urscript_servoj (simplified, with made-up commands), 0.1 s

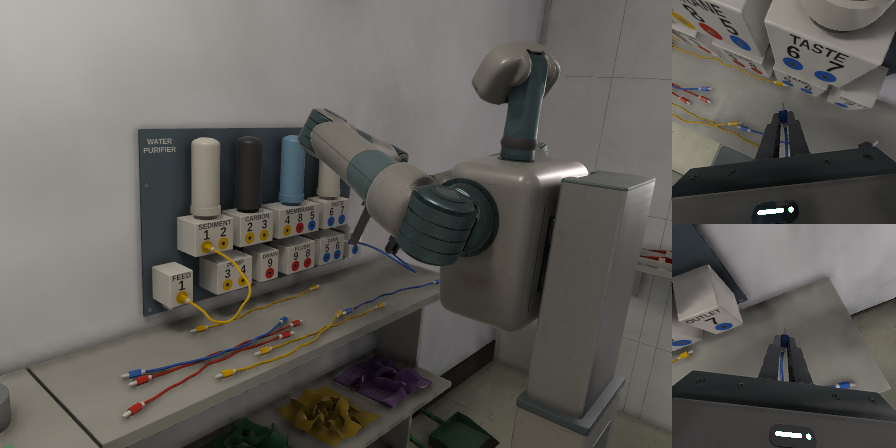R joints 106 67 -121 128 -128 68 -78, 583 -397 104, 50 -13 -86, -47 -87 -14, 14. L joints 106 -16 -105 77 -87 85 -58, 579 -196 172, 30 17 -94, 51 -86 0, 14. Torso joints 725. Camera -341 969 590, 63 -74 -25, -75 -66 6
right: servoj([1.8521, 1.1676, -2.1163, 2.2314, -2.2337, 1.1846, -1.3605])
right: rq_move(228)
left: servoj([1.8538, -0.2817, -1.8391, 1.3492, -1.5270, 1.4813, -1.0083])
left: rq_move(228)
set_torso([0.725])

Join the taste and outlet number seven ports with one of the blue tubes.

right: servoj([1.8445, 1.1652, -2.1065, 2.2377, -2.2256, 1.0795, -1.4937])
right: rq_move(254)
left: servoj([1.8679, -0.2610, -1.8082, 1.3609, -1.5500, 1.4442, -1.1951])
left: rq_move(255)
